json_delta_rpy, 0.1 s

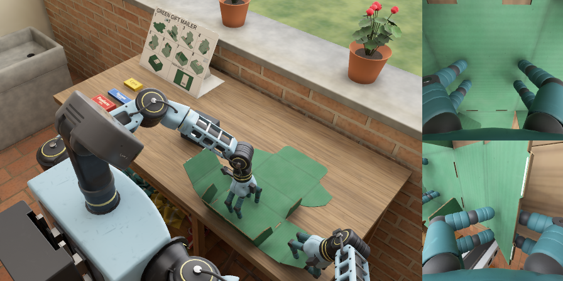R 456 -263 37, 0 55 -83, 0 -83 -55, 9, tips 19 -5 109, 19 20 109, -19 21 109, -19 -6 109. L 494 -23 18, 1 -11 -99, 100 0 1, 73, tips 19 44 131, 19 -44 129, -19 -43 131, -19 43 131. Base. Camera -128 -483 1045, 52 51 -69, 70 -71 0

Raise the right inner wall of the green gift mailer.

{"right": {"grip": 0.00, "thumb": {"thumb_x": 0.0, "thumb_y": 3.3, "thumb_z": -3.2}, "index": {"index_x": 0.0, "index_y": -6.2, "index_z": -5.0}, "middle": {"middle_x": 0.0, "middle_y": -6.3, "middle_z": -5.0}, "ring": {"ring_x": 0.0, "ring_y": 4.8, "ring_z": -4.1}}, "left": {"grip": 0.62}}
